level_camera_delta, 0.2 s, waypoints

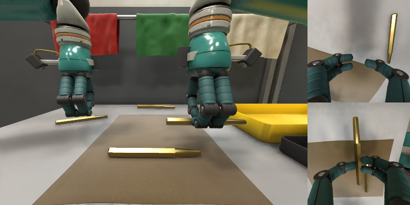R 85 83 193, -1 100 -1, 0 -1 -100, 8, tips 0 -14 130, 12 12 130, -12 11 131. L -164 83 251, 1 100 0, -27 0 96, 25, tips 0 22 130, 12 -20 130, -12 -20 131. Base. Head 0 13. Camera 134, 0 22 98, 100 0 0

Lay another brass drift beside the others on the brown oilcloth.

R470507494500500500492t500504498i500497499m500497499 L476501523500494501501t500499500i500500500m500500500 B500500500 E500501
